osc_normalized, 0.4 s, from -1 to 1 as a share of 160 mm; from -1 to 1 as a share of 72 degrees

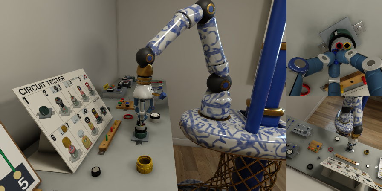R 403 208 92, 1 0 -100, 84 54 1, 3, tips 0 -7 146, 10 6 146, -9 5 146. Base. Camera 301 856 390, 15 -94 -29, -99 -17 3

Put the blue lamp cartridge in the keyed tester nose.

[0.000, 0.000, 0.000, 0.000, 0.000, 0.000, 0.89, 0.000, -0.045, 0.015, 0.057, 0.032, 0.022, -0.055, 0.022, 0.020, 0.000, 0.000, 0.000]
